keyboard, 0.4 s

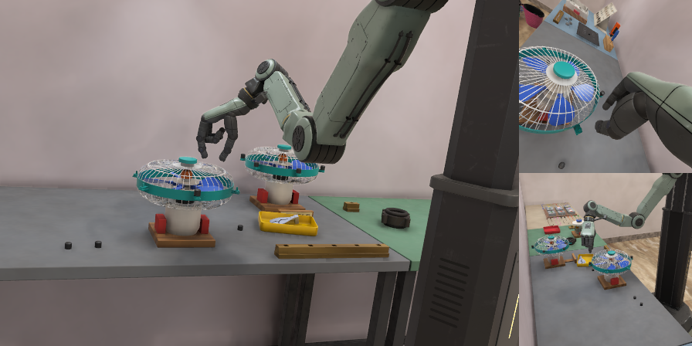R -94 259 1496, -3 100 0, -99 -3 10, 16, tips 20 32 148, 20 81 151, 8 52 87, -13 49 80. Base. Camera 466, 2 20 98, 99 -12 0

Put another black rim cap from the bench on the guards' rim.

> d48 f50 e15 l1 middle 0 1 1
